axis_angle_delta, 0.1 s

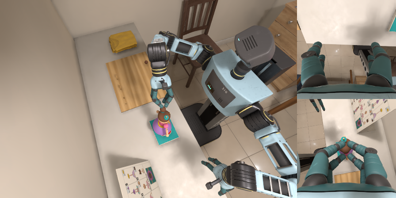R 479 7 365, 11 57 -82, 98 -20 0, 3, tips 19 -10 131, 19 10 131, -19 10 132, -19 -10 131. L 377 363 210, 0 0 -100, 0 -100 0, 112, tips 19 66 131, 19 -66 131, -19 -66 131, -19 66 131. Base. Camera 635 244 945, -16 -43 -89, -92 39 -2

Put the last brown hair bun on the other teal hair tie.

right position: -0.4 -6.4 -0.5; rotation: -0.04 0.04 -1.00 1.5; gripper: 0.5; thumb: 0.0 -0.2 0.0; index: 0.0 0.2 0.0; middle: 0.0 0.1 -0.1; ring: 0.0 -0.1 0.0
left position: 0.0 -0.1 0.0; rotation: 0.92 0.38 0.01 0.1
base: 0.0 0.0 0.0
